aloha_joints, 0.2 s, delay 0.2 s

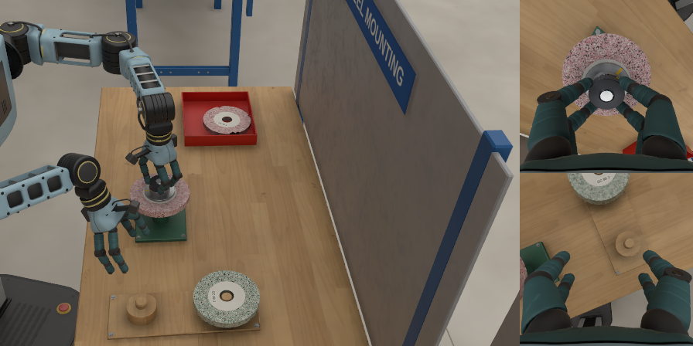R joints 107 55 -108 114 -106 72 -23, 532 -213 146, 43 -4 -90, -8 -100 0, 98, tips 19 -57 131, 19 57 131, -19 57 131, -19 -57 131. L joints 91 13 -85 72 -91 95 -157, 530 27 141, 0 0 -100, -81 58 0, 32, tips 21 23 130, 19 -25 131, -19 -20 130, -19 21 130. Torso joints 706. Base. Camera 916 -1114 1199, -9 76 -65, 98 19 8
[1.581, 0.232, -1.489, 1.258, -1.593, 1.651, -2.741, 0.28, 0.021, 0.023, 0.130, 0.019, -0.025, 0.131, -0.019, -0.020, 0.130, -0.019, 0.021, 0.130, 1.875, 0.954, -1.879, 1.989, -1.850, 1.254, -0.397, 0.88, 0.019, -0.057, 0.131, 0.019, 0.057, 0.131, -0.019, 0.057, 0.131, -0.019, -0.057, 0.131, 0.706, 0.000, 0.000, 0.000]

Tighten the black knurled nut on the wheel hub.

[1.585, 0.231, -1.487, 1.262, -1.590, 1.656, -2.766, 0.31, 0.021, 0.025, 0.130, 0.019, -0.028, 0.131, -0.019, -0.022, 0.130, -0.019, 0.023, 0.130, 1.876, 0.956, -1.879, 1.993, -1.851, 1.255, -0.397, 0.88, 0.019, -0.057, 0.131, 0.019, 0.058, 0.131, -0.019, 0.057, 0.131, -0.019, -0.057, 0.131, 0.706, 0.000, 0.000, 0.000]
